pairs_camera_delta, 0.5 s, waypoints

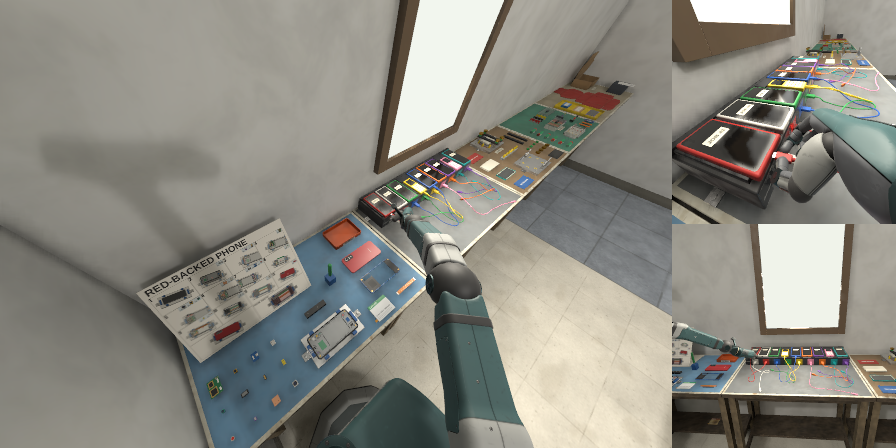R 260 -36 1027, -47 10 87, 77 -42 47, 1, tips 16 35 106, 18 57 108, 6 45 63. Base. Head 52 50. Camera 826, 0 -64 -77

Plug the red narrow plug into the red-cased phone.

position x=-4 y=-4 z=+4 rotation rx=+0.5 ry=+0.3 rz=-0.2 grip=-1 thumb thumb_x=+5 thumb_y=+24 thumb_z=-16 index index_x=+5 index_y=-21 index_z=-15 middle middle_x=+0 middle_y=+0 middle_z=+0 | base forward=+0 left=+0 turn_left=+0.0
